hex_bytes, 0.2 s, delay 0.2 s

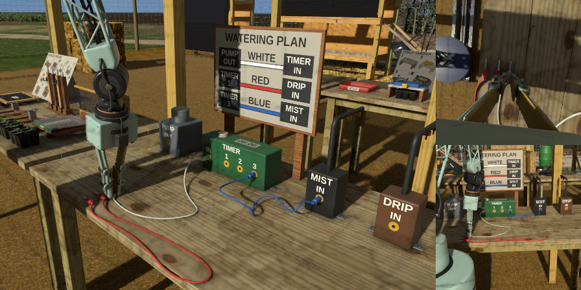R -315 511 1011, -11 99 11, 71 0 70, 14. Base. Camera 538, 0 34 94, 100 -1 0

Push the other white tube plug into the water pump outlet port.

8F78E66B67C37FE94BFFF800800800
